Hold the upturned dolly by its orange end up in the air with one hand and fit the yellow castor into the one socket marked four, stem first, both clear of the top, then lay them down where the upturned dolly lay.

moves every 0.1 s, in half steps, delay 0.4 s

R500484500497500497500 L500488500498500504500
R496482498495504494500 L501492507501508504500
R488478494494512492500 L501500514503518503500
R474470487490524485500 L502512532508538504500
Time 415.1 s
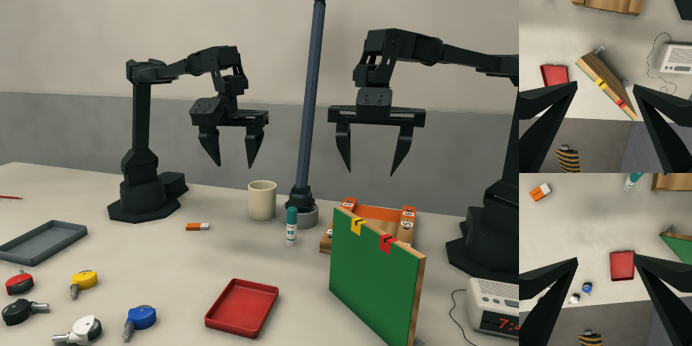C518 R483559434499600501594501466066 L545552406501600500594499466066

R456456481485538479500 L503524549514556504500
R442450473482550471500 L508530563518572506500
R431454469482558468500 L511532574522580508500
R427464467484564467500 L515534578523584510500
R425476465486566467500 L519536580524584511500
R427488467488568469500 L523536582524584514500
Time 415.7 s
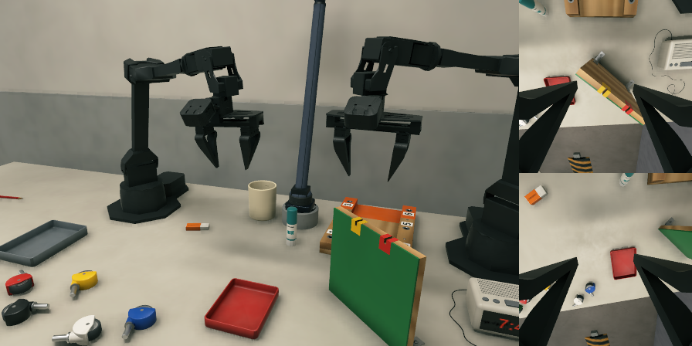C518 R479558432505600498588495454066 L546557410503600506584501445066

R428500468492568471500 L526534582527584517500
R428510471493568472500 L527534581528582519500
R426518472496568473500 L531534580529582520500
R425526474496570473500 L536534579530582522500
R423534475499570473500 L540534581533582525500
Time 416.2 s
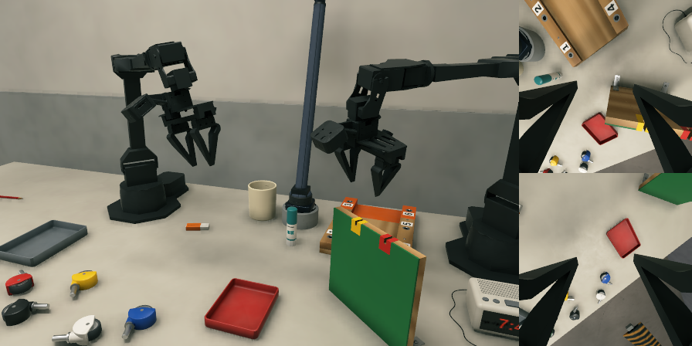C518 R465556425520597485556476420066 L549567425508598520537516408066

R423538478500570474500 L543534581534580526500
R421544482501570473500 L546532579535578528500
R420546487501570476500 L549532579535576531500
R420548490501570476500 L553530578536576532500
R418550494501570476500 L556530576539574535500
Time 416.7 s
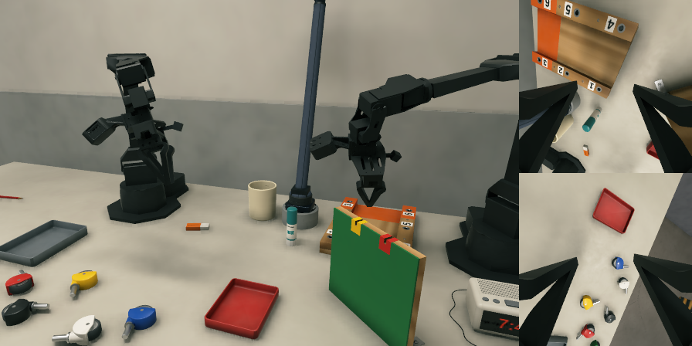C518 R450565419526593475506472404066 L556577441514592535476538411066

R416552498501570476500 L559530573540572537500
R414552505502572477500 L562530570540570540500
R415550510501572479500 L567532570540568540500
R417550516501572479500 L571532569541568541500
R417548521499570480500 L574530566541566544500
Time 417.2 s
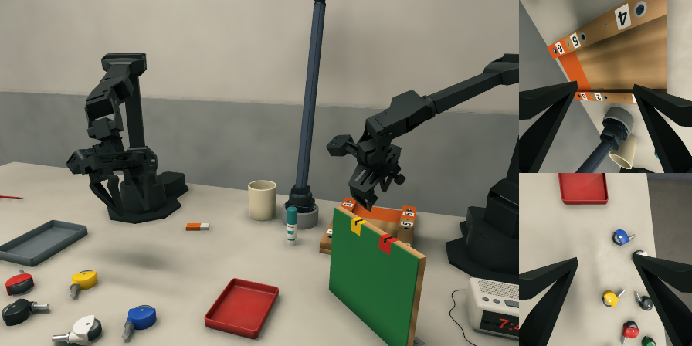C518 R434579417526591467456481412066 L567586456521584549426547452066

R419544524498568481500 L575528560542562546500
R426536526497562484500 L574528553541558547500
R439526524497552487500 L565524542534548539500
R455514518497540490500 L552518532527534530500
R470504511495526494500 L533508522516520520500
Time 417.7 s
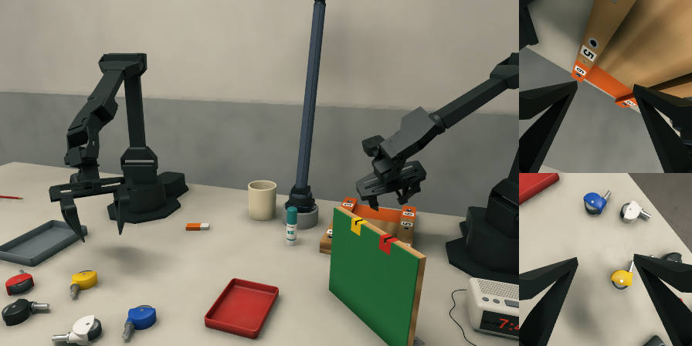C518 R417593420520589460417494445066 L582593469527575560404528509066

L516502513510510512500
hold
hold
hold
R501506494498498501500 L505508509501500502500
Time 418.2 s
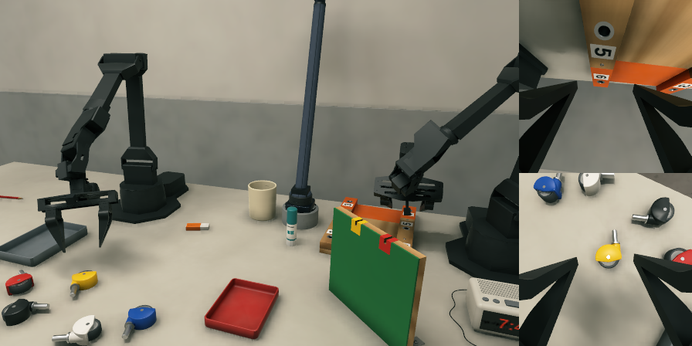C518 R407600425514589456404501472066 L593598476530568567408502540066

R502528490500494503500 L510522515503500500500
R507550487503492503500 L515536521506500501500
R510562484503492503500 L515544521506500501500
R510556484 L509544518504500502500
R510546484 L504540512
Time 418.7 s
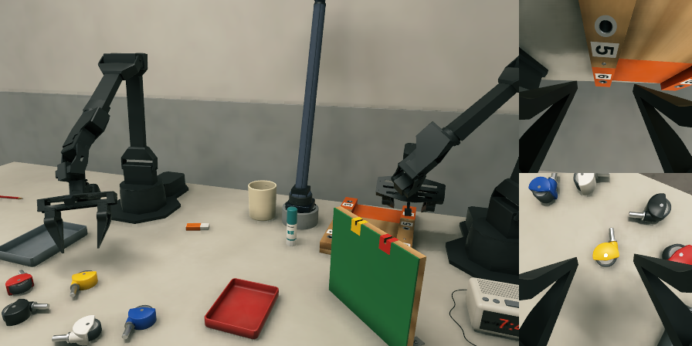C518 R406601424513589456404501472066 L594600477530568567409500541066

R507538487 L502534506
R507532489 L500528503
R507520492 L500520503
R503510495
hold
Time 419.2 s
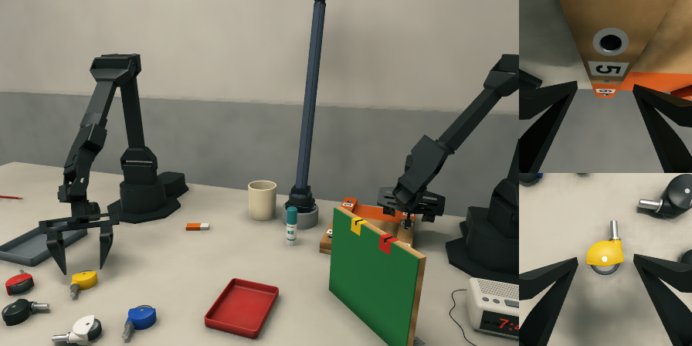C518 R408612422514590458405500469066 L596608480530566568409498542066

R502500499498498501460 L500500500500498500460
R502498499498498501460 L500500500501498502460
R502498499498498501460 L498500501501498502460
R502498499500500500460 L498498501501500502460
R502498499500500500460 L498498501500500500460
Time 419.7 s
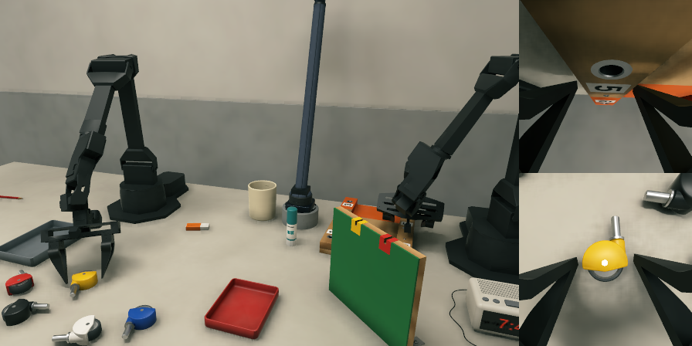C518 R408615421514590458405500469064 L596610480530566569409498542061

R502498499500500500490 L500498500500500500464
R502498499500500500490 L497498500
R502498499499500498490 L490496490501500502500
L482492481
L476492473501500504500
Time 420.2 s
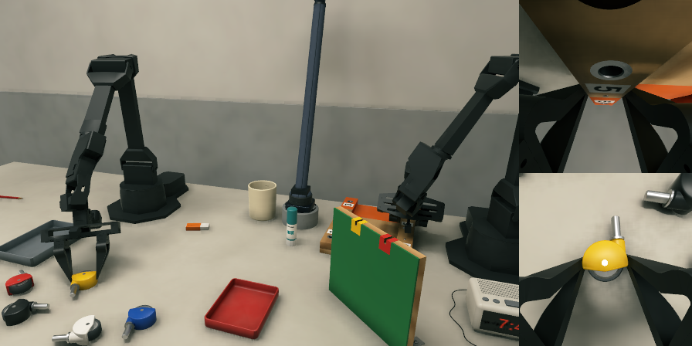C518 R408615421514590458405500469046 L596611480530566569409498541036

R502498499500500500500 L473490470
L477492478
L483492488503500503516
hold
hold
hold
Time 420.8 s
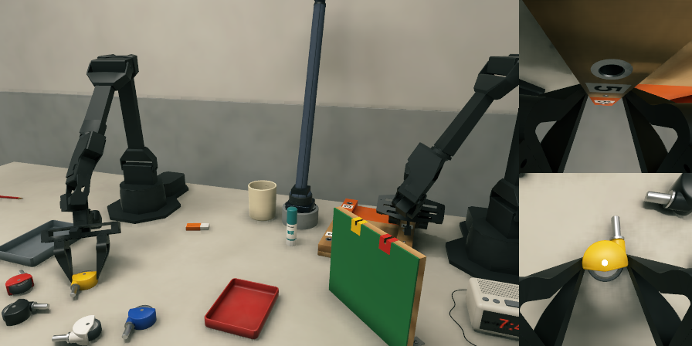C518 R409615421514589458405500468046 L594610476530567568409499541036

L494496502
L500496513
L509496524500498503500
L511498530
L513498528500498503500
hold
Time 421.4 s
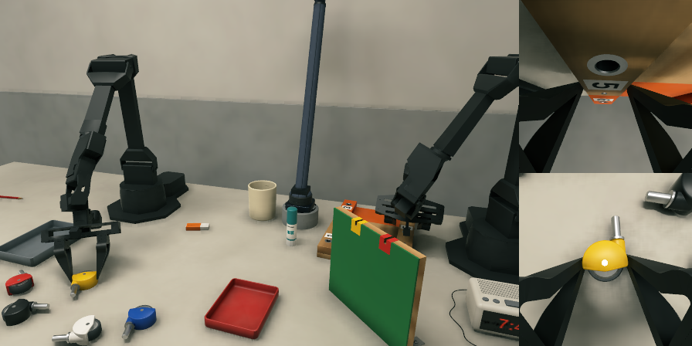C518 R409615421514589458405500468046 L594610475530566569409498541052

L502496512
hold
L497496503501498502460
L497496503500500503460
L497496503500500503460
